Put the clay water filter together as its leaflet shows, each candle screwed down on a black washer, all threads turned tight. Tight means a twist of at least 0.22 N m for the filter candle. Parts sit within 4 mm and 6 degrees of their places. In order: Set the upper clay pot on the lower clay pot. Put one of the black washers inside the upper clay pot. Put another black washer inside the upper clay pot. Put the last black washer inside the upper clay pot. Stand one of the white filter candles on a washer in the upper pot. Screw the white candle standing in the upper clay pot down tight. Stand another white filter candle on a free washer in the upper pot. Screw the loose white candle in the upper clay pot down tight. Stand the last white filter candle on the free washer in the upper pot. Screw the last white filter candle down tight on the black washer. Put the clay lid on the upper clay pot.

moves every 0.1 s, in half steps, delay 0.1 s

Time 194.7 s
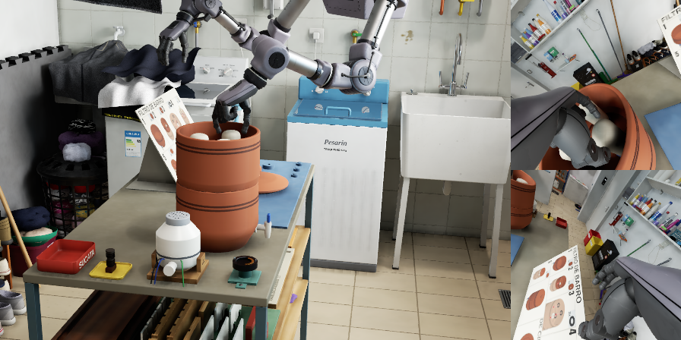C517 R431593873500600500429500430067t515506624i524588626m505588625r489540566l473537559e512584918 L485613710501600501595499530034t515487624i523420626m505456569r488458561l473462556e571588762

L503500502498384499500m500501504r500501504
L503500502498382499500r500501503l500500502
L500500503498382499500m500500502
L501500506498384496500m500500501
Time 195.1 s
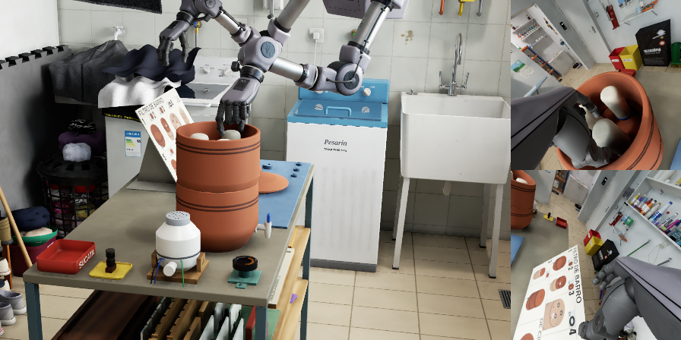C517 R431592873500600500429500430067t515506624i524588626m505588625r489540566l473537559e512584918 L486613710499600501540499592034t515487624i523420626m505457573r489460566l473463559e560587776

L499500504498382496500
L499502504498384496500
L499504504500388497500
L499508504500410497500
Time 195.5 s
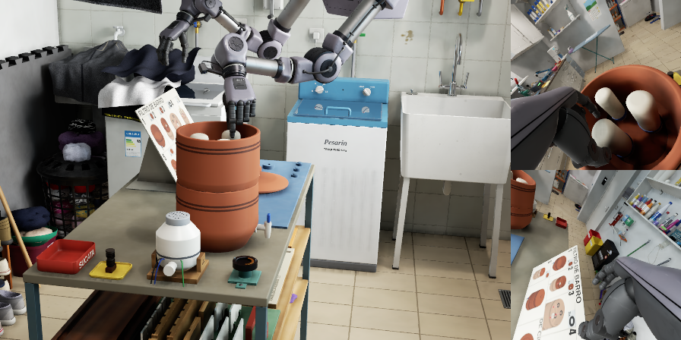C517 R431592873500600500429500430067t515506624i524588626m505588625r489540566l473537559e512584918 L486614711499600501457499590034t515487624i523420626m505457574r489460566l473462560e543574775

L500512503500432497500t500498500i500502500
L502512501500464497500t500495500i499505500
L500506500
L500504500500498500500t500501500i499505500
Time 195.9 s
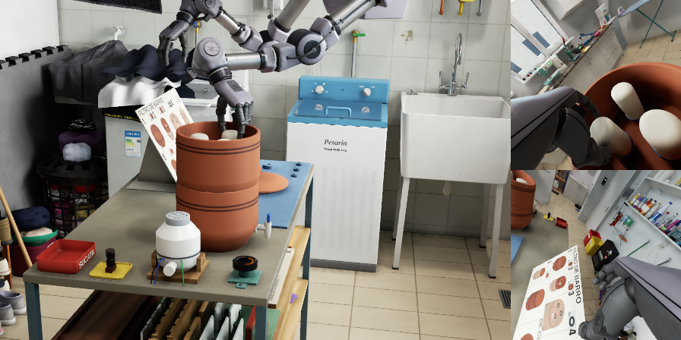C517 R431592873500600500429500430067t515506624i524588626m505588625r489540566l473537559e512584918 L486616711500600500424500565031t515486624i523422626m505457574r489460566l473462560e536565771

L500502500500504500500t501498500i500502500
L500502500500524500500t501491499i500508499m500500498r500500498l500500498
L500502500500550500500t501483497i499514497m500500497r500500497
L501504498502580501500t501482497i499517496m500500497r500500497l500500497
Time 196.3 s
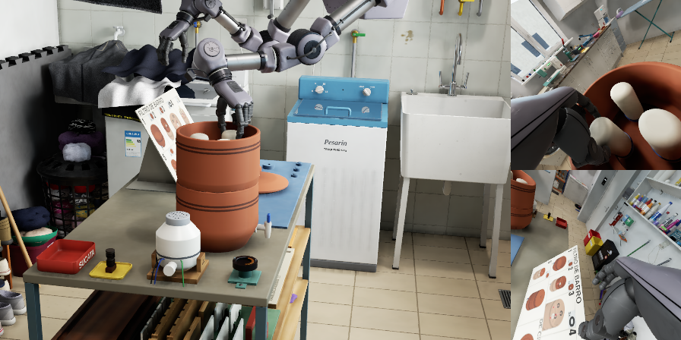C517 R431592873500600500429500430067t515506624i524588626m505588625r489540566l473537559e512584918 L486616711500600500432500574028t515484624i523425626m505456573r489460565l473462558e540570773

L500504497502602501500t501482497i499518496m500500497r500500497
L502502497500616500500m500500497r500500497l500500498
L501502496500616500500m500500497r500500497l500500498
L500502497500616500500m500500497r500500497l500500498
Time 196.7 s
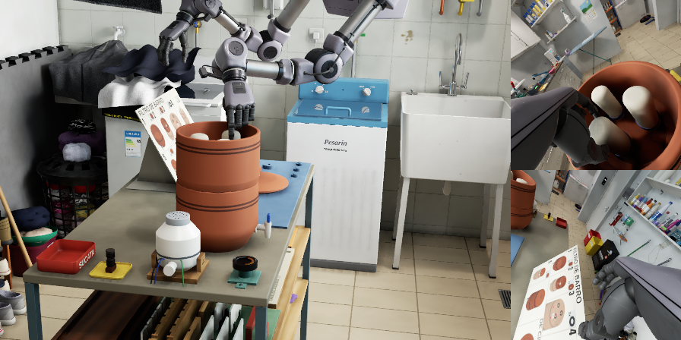C517 R431592873500600500429500430067t515506624i524588626m505588625r489540566l473537559e512584918 L486616710501600501501499600027t514483624i523425625m505456569r489460561l473462556e556585777

L500502497499616502500
L498502499500618503500t503482497m500500497r500499497l500499498
L498502499502618501500
L497502500500618500500m500500497l500499498
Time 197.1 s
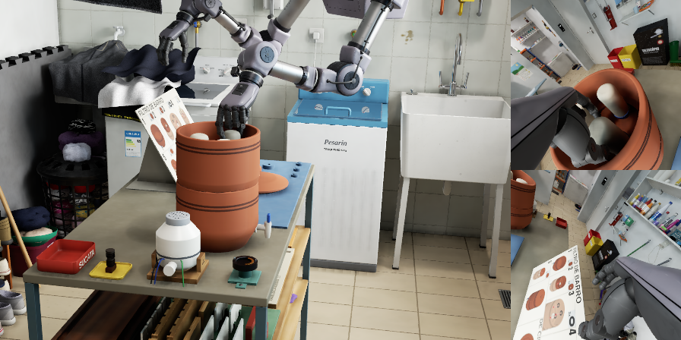C517 R431592873500600500429500430067t515506624i524588626m505588625r489540566l473537559e512584918 L486616710501600500575500566027t514483624i523426625m505456566r488459557l473462553e570589768

L497502500502618501500m500499498r500499499
L497502500503618500500
L496502502503618500500m500499499r500498499l500499499
L498502503502620501500
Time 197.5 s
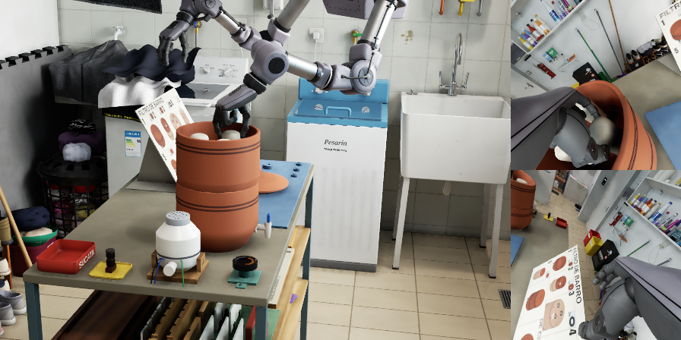C517 R431592873500600500429500430067t515506624i524588626m505588625r489540566l473537559e512584918 L485616710501600499599499485028t515483624i523426625m505455563r488458556l473461552e569581750

L498502503502612501500
L499502504503594500500
L500500503503570500500
L500500503503540500500
